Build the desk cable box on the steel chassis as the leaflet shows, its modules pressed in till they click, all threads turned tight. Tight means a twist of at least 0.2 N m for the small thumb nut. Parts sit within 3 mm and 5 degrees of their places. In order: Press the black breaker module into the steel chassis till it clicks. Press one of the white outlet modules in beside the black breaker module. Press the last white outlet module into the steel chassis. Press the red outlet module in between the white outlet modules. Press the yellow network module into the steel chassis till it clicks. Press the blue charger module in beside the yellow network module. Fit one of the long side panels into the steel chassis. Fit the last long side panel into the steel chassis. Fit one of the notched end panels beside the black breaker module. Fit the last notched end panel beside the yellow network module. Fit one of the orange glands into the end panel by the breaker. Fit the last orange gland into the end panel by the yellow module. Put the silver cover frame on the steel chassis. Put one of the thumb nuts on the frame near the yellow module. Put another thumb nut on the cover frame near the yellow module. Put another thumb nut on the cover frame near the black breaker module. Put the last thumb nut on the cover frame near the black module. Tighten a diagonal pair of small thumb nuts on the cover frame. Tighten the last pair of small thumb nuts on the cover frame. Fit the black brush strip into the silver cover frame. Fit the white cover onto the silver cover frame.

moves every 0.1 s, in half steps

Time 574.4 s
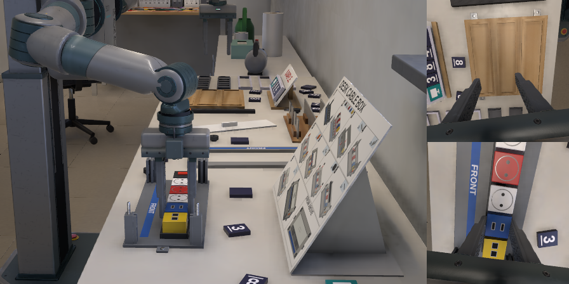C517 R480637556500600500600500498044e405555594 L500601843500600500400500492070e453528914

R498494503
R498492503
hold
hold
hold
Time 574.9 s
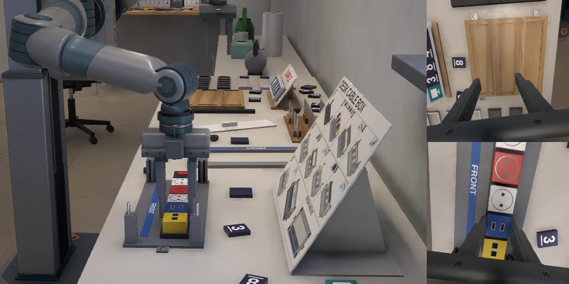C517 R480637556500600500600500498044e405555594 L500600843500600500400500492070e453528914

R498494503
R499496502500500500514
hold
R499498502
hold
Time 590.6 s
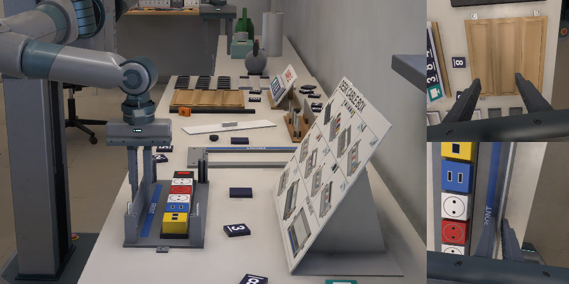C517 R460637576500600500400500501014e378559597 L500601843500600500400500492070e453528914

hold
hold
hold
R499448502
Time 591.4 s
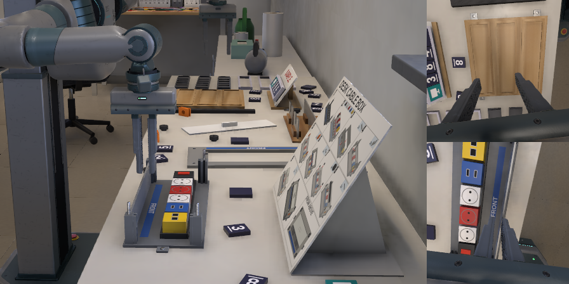C517 R463622579501600500400501502014e379558597 L500600843500600500400500492070e453528914

R589442620502500501512
R600468635
R604482640
R604488643500498500500
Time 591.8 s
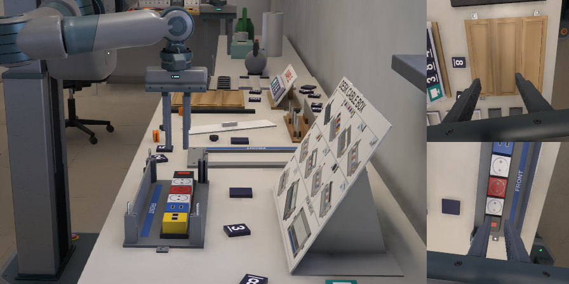C517 R480614601500600500400500502026e393555595 L500601843500600500400500492070e453527914

R603494645
R603498645
R604502643
R606506644e649474525
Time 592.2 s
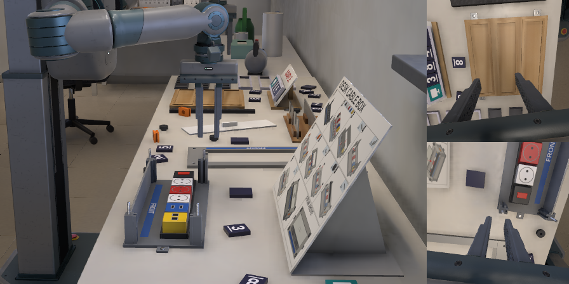C517 R497614624500600500400500501026e414552595 L500601843500600500400500492070e453527914

R606508644
R604508643
R604508643
R604508643
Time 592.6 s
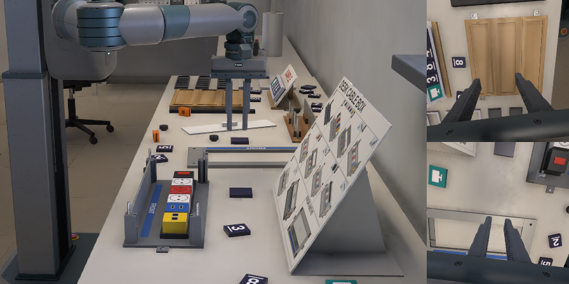C517 R514616646500600500400500501026e438548601 L500601843500600500400500492070e453527914

R606508644
R604510643e647490583
R606510644e645488596
R604510643
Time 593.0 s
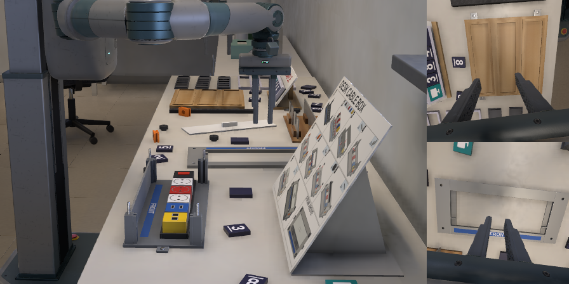C517 R531618668499600500400499501026e462546613 L500601843500600500400500492070e453527914

R604508643
R605506642
R605508642
R605510642
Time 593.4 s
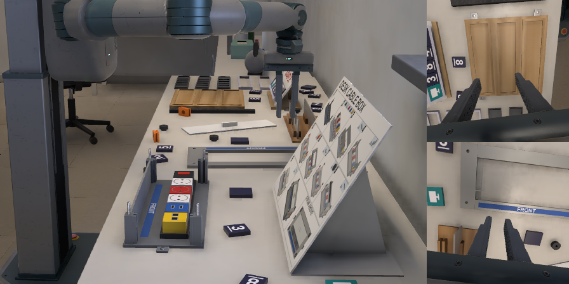C517 R548619691499600500400499501026e483546632 L500601843500600500400500492070e453528914

R605510642
R602510636
R593510628
R578506605
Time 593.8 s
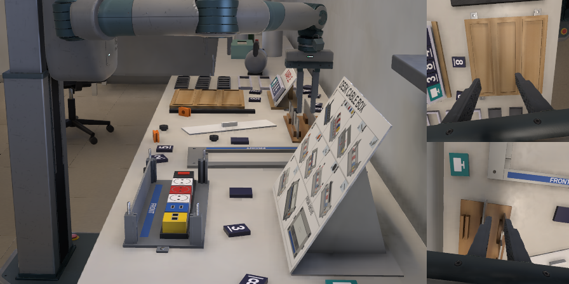C517 R565621712499600500400499501026e498548655 L500601844500600500400500492070e453528914

R557504578
R537502548
R520500524
R509498509
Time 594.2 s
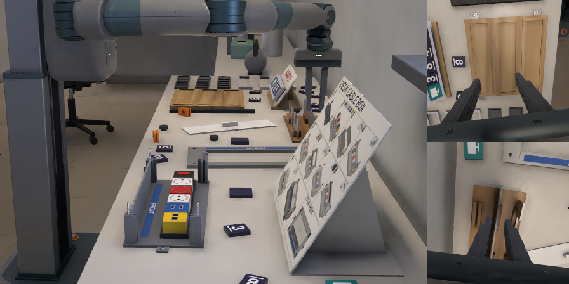C517 R571622721499600500400499501026e504549668 L500601844500600500400500492070e453528914

R503498502
R500498500
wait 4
R498498496
R496498495
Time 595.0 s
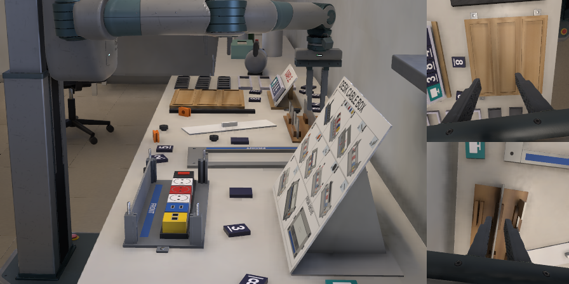C517 R571622721500600500400500501026e504549668 L500601844500600500400500492070e453528914

hold
R496500495
hold
hold
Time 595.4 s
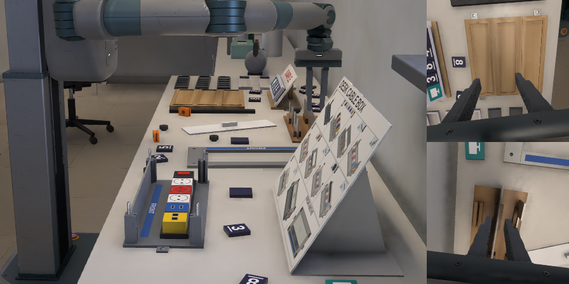C517 R571622721500600500400500501026e504549668 L500601844500600500400500492070e453528914

hold
R498498533
R497500569
R497502608
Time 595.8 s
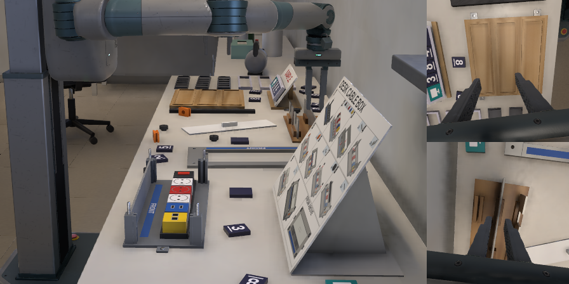C517 R571622726500600500400500501026e505549671 L500601843500600500400500492070e453528914

R497510621
R497526596
R499544560
R497558525
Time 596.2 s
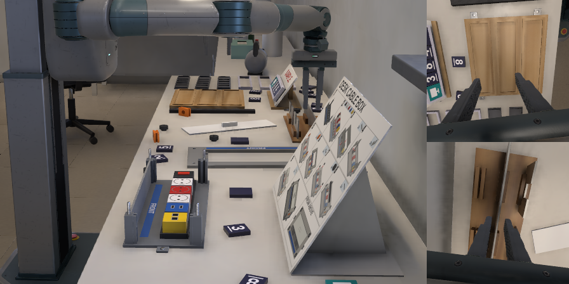C517 R571626741500600500400500501026e508551683 L500601844500600500400500492070e453528914

R497564508
R498556503
R497546500
R498528499
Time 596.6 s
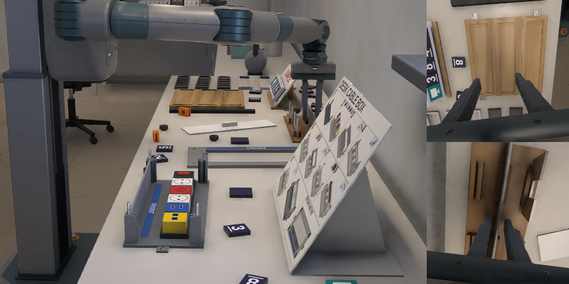C517 R571636742500600500400500501026e508557685 L500601844500600500400500492070e453528914

hold
hold
hold
R497500498500500500474
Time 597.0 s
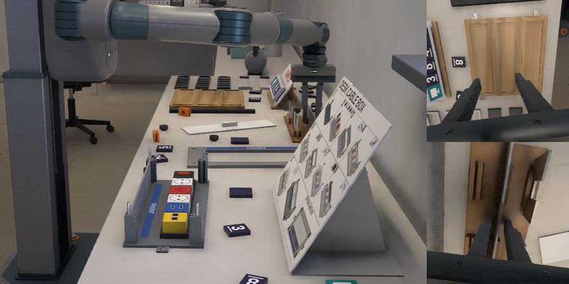C517 R571637742500600500400500501026e508558685 L500601844500600500400500492070e453528914

hold
hold
hold
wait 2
R498466499
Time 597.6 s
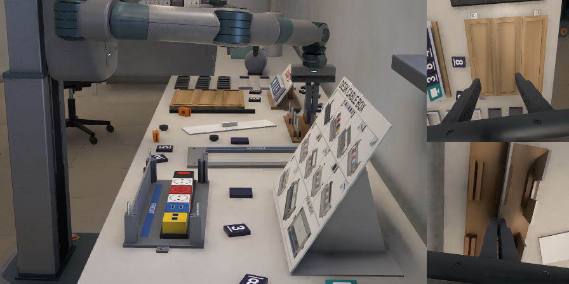C517 R571637742500600500400500501004e508558685 L500601844500600500400500492070e453528914

R495434494
R485400470
R469392436
R450414398
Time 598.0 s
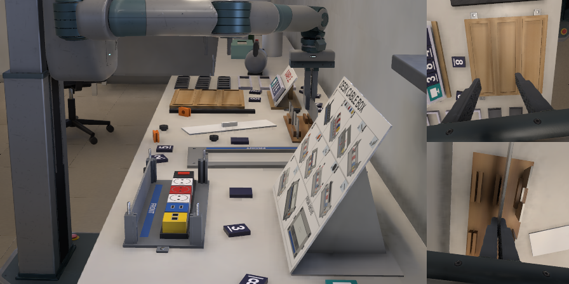C517 R569623737501600500400501501004e507551680 L500601844500600500400500492070e453528914

R437444369
R428470350
R423484342
R422486341
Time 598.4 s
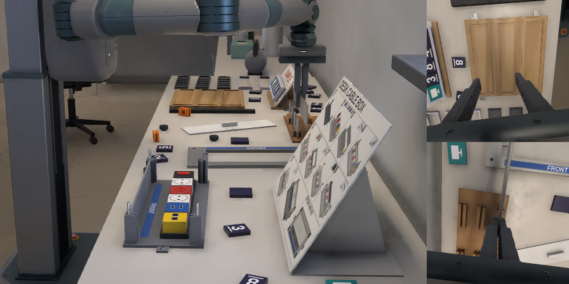C517 R558618714501600500400501501004e499547656 L500601843500600500400500492070e453528914

R422488341
R422488341e409494366
R423490339e403496374
R423490339e399496384
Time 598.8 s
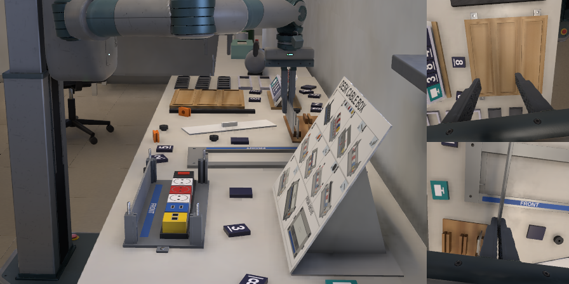C517 R546617689501600500400501501004e485546634 L500601844500600500400500492070e453528914

R423490339
R423488342
R423488342
R422488344
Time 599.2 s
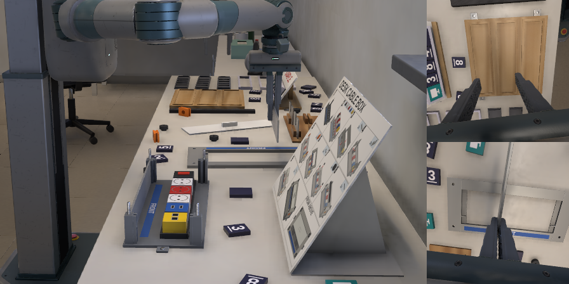C517 R534615664500600500400500501004e467546616 L500601843500600500400500492070e453528914

R422488344
R422488344
R423490342e383506441
R425490343
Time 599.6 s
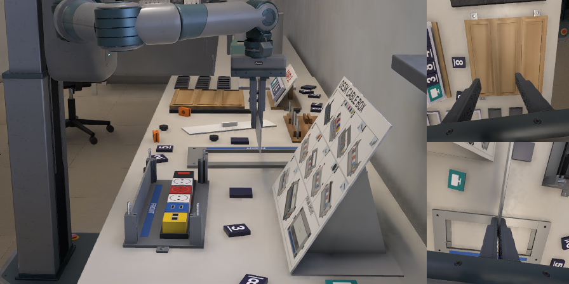C517 R523614639500600501400500501004e447548604 L500601843500600500400500492070e453528914

R424488345
R424488345
R422488344
R424488345
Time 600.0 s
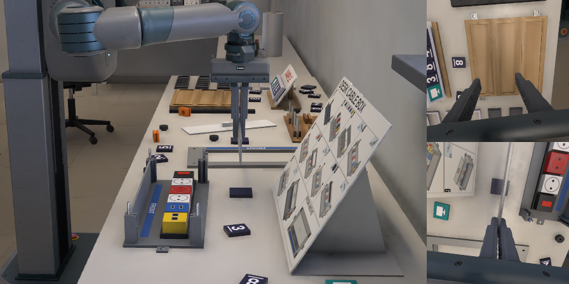C517 R511612614500600501400500501004e429550598 L500601843500600500400500492070e453528914

R422488344
R424488345
R426490346
R429508356
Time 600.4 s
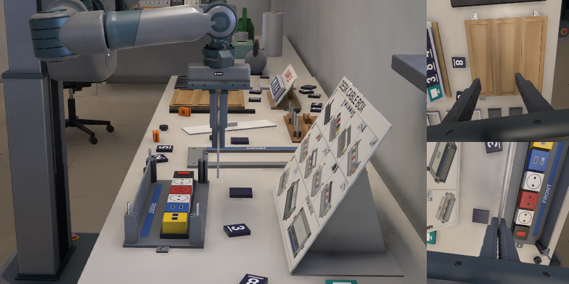C517 R499611590500600501400500501004e416552595 L500601843500600500400500492070e453528914

R436526373
R455544411497502500500
R473550449
R488540479
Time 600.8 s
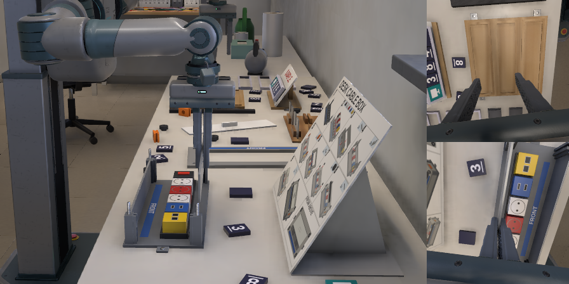C517 R492617576500600501400500501004e409554595 L500600843500600500400500492070e453528914

R495526494
hold
hold
R499498502
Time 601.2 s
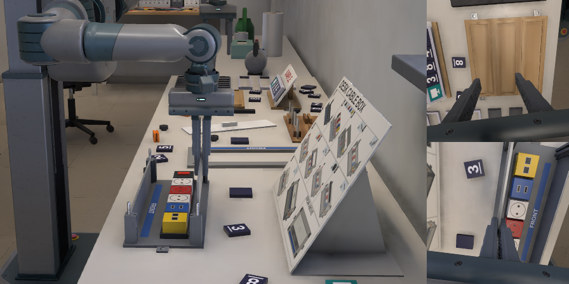C517 R492621575500600500400500501004e409554595 L500601843500600500400500492070e453528914

hold
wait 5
R498494506
hold
hold
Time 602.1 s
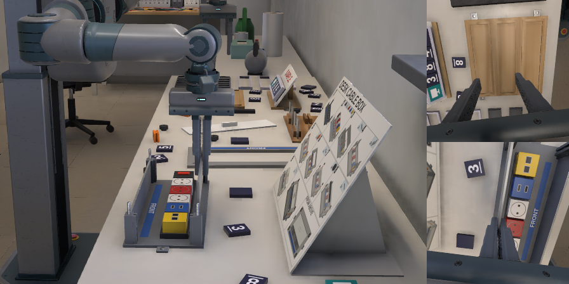C517 R492621575500600500400500501004e409554595 L500601843500600500400500492070e453528914

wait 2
R498502503
R498510503501500498500
R498516503
R498516503
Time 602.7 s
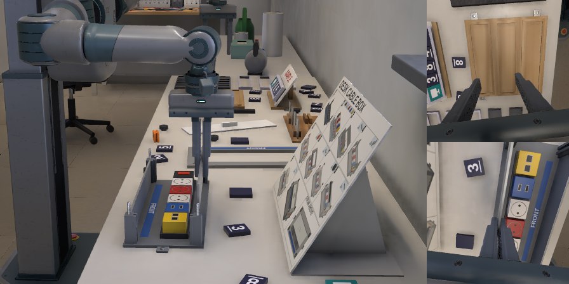C517 R492622575500600500400500501004e409554595 L500601843500600500400500492070e453528914

hold
hold
hold
hold
R499492502
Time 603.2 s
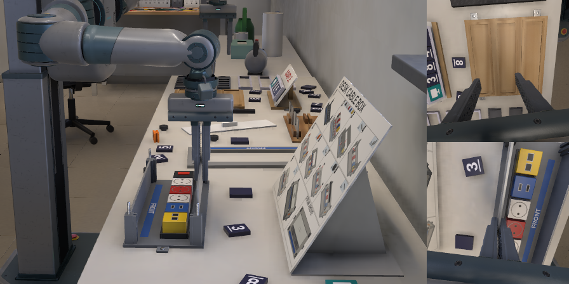C517 R492624575501600502400500502004e409554595 L500601843500600500400500492070e453528914

R497488500
R497492500
R497500500
R499504502
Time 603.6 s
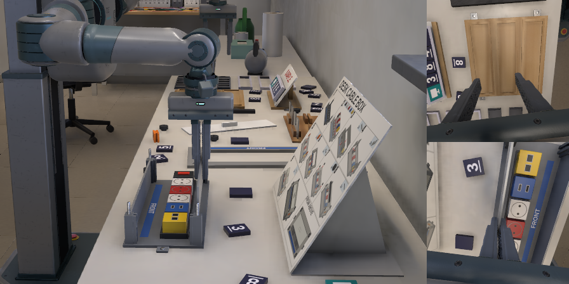C517 R492623575500600501400500501004e408554595 L500601843500600500400500492070e453528914

hold
hold
hold
hold
R499510502
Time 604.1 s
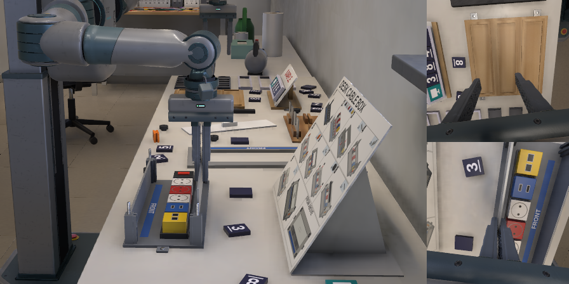C517 R492624575500600501400500502004e409555595 L500601843500600500400500492070e453528914

R499524502
R499540502
R499546502
R499548502
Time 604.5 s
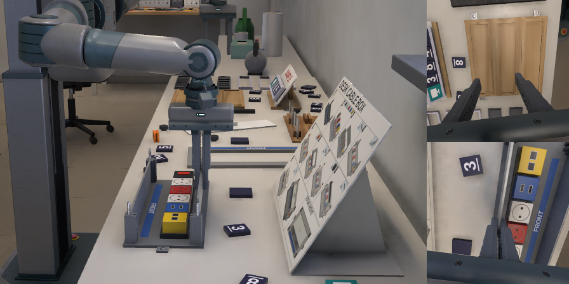C517 R492630575500600501400500502004e409555595 L500600843500600500400500492070e453528914

R499544502
R499534502
R499522502
hold
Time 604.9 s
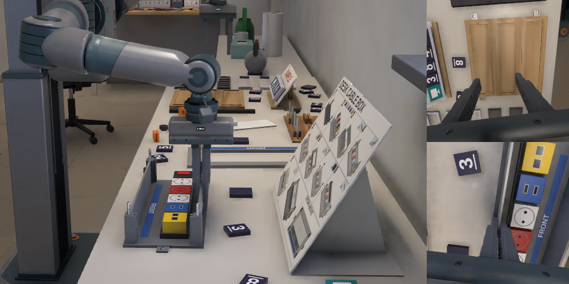C517 R492636575500600501400500502004e410556595 L500601843500600500400500492070e453528914

hold
R498500503
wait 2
R498498503
R499498504502500501510
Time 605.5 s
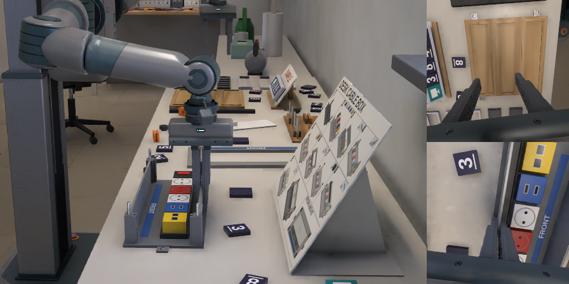C517 R492637575500600500400500502004e410556595 L500601843500600500400500492070e453528914

hold
hold
hold
hold
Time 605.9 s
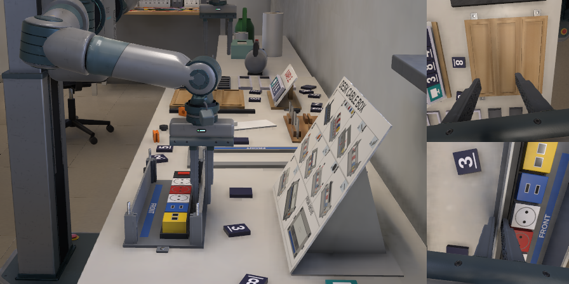C517 R492637576500600501400500502014e410556595 L500601843500600500400500492070e453528914

hold
R497450500
R501406506498496499500
R511376533498476499500
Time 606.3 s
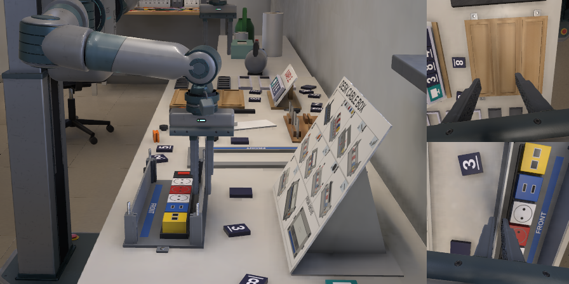C517 R492629576500600501400500501014e409555595 L500601843500600500400500492070e453528914

R521384567498452499500
R537418607500432500500
R548456635500424500512e545486505 Le503502500
R553484653502420501500e559486507
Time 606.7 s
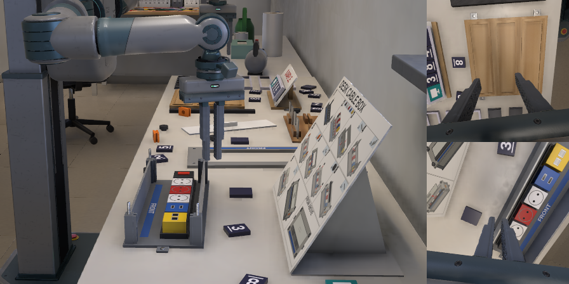C517 R498617592500600500406500466025e412554595 L500601843500600500400500492070e453528914

R555496660500420500500e569486510
R556500663500420500500e578486514
R556502663500420500500
R556502663502420501500
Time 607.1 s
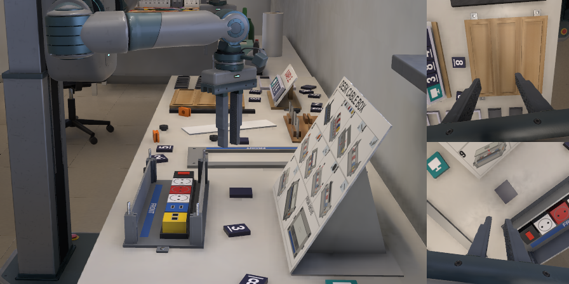C517 R508617617500600499429500429026e423551596 L500601843500600500400500492070e453529914

R556502663503420500500
R557502664503420500500
R557502664503420500500e615484543
R557502664501420498500
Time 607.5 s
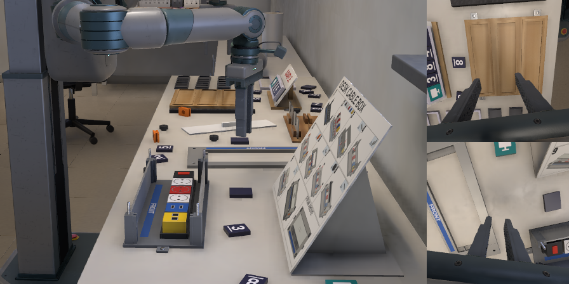C517 R517618643500600500467500406026e440550601 L500601843500600500400500492070e453529914

R556502663500420500500
R556502663501420498500
R556502663500422500500
R556502663501422498500
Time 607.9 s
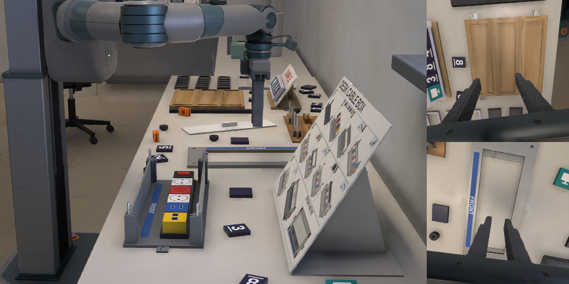C517 R527618668500600500510500400026e459548611 L500601843500600500400500492070e453529914

R556502663501420498500e622496594
R556502663503420500500e619496605
R557502661503420500500e615492614
R557502661501420498500e607498618
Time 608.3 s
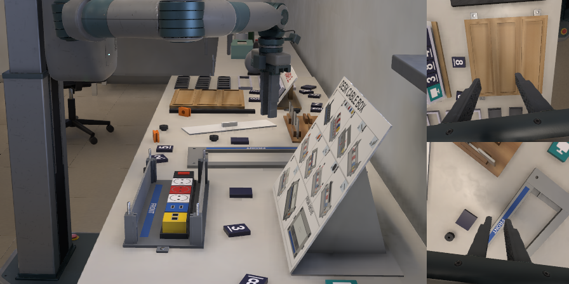C517 R535619691500600500547500412026e479547627 L500601843500600500400500492070e453529914

R557502661501420498500
R557502661501420498500
R557504661501422498500
R557504661501422498500
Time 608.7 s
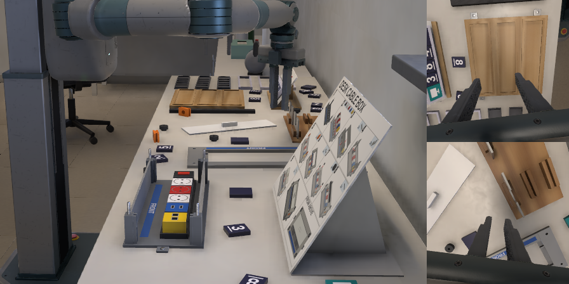C517 R546620719499600500583501444026e494547647 L500601844500600500400500492070e453528914

R555502660501422498500
R554502654501424498500
R550502644501428498500
R541502618502440497500
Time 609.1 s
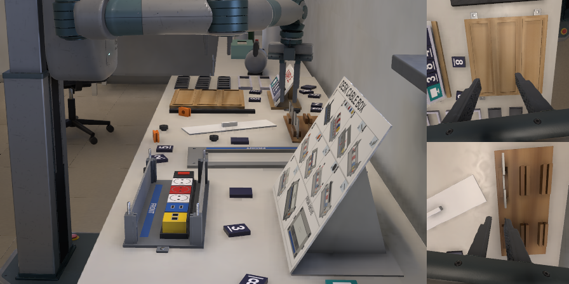C517 R554620744499600500598501483026e505549671 L500601844500600500400500492070e453528914

R530500588502454497500
R519498553501472496500
R512498528500484497500
hold
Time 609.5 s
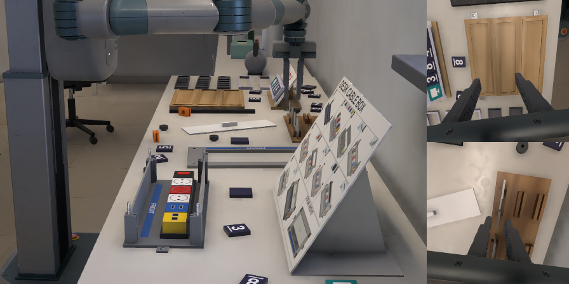C517 R558621753500600500600500499026e508550683 L500601844500600500400500492070e453528914

R502498504
hold
hold
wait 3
R496498495
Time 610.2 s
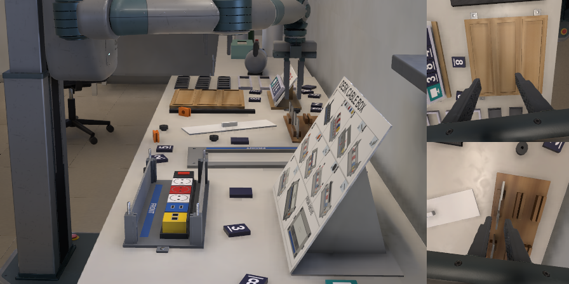C517 R558621754500600500600500500026e508550684 L500601844500600500400500492070e453528914

R497500493
hold
hold
hold
R498514499
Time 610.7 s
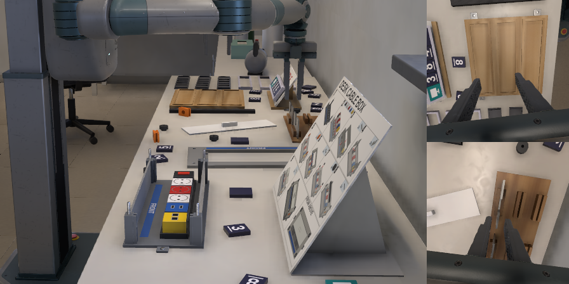C517 R558621753500600500600500500026e508550684 L500601844500600500400500492070e453528914

R498530499502500501500
R497544498
R497548498
R497548498
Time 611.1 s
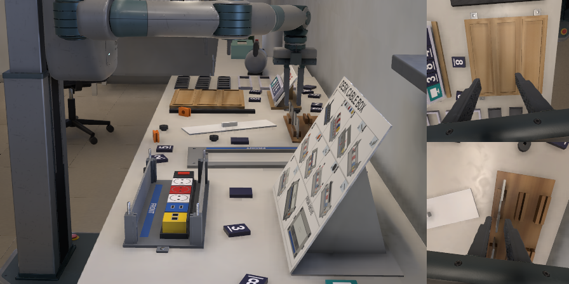C517 R558626753500600500600500500026e508553684 L500601844500600500400500492070e453528914

R498546499
R498542499
R498534499
hold
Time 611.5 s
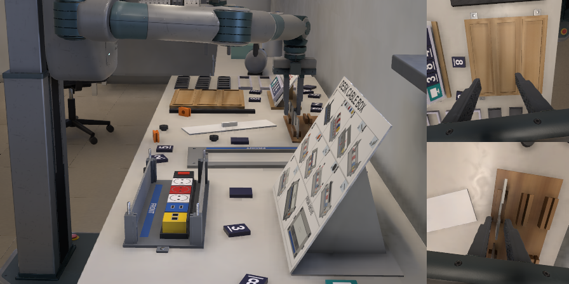C517 R558634753500600500600500500026e508557684 L500601844500600500400500492070e453528914

R498510499
hold
hold
hold
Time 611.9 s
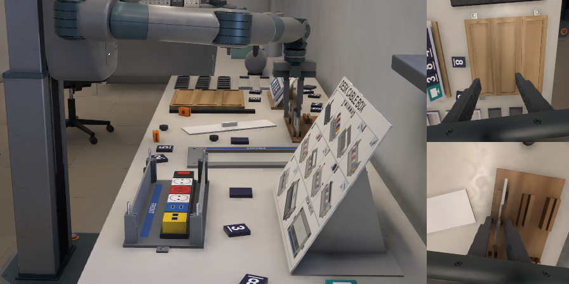C517 R558635753500600500600500500026e508558684 L500601844500600500400500492070e453528914

R497498498500500500474
hold
hold
hold
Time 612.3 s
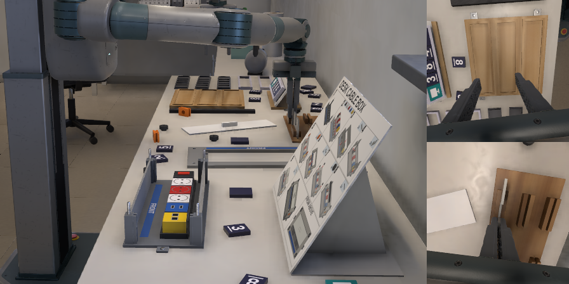C517 R558635753500600500600500500003e508558684 L500601844500600500400500492070e453528914

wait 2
R498466499
R495434494500502500500
R479402470500514500500e493438465
R458394438500530500500
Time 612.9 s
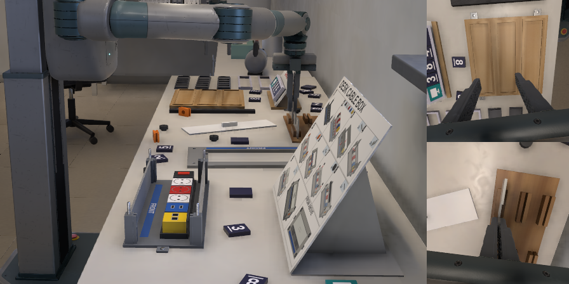C517 R558628752500600500600500498003e508554683 L500601844500600500400500492070e453528914

R434414399500540500500
R417444372502546501500
R404470355500546503500
R400482350500548503500
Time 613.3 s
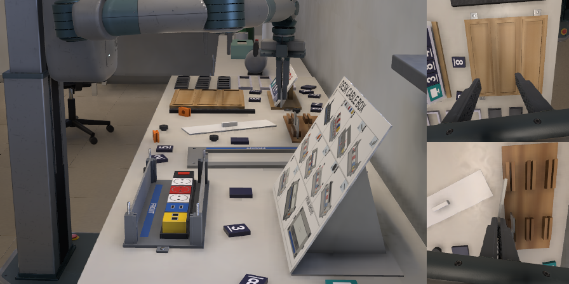C517 R547617735501600501597499475003e501546662 L500601844500600500400500492070e453529914

R399486349500548503500
R399488349499548502500
R397488348499548502500
R397488348499548502500e390496362
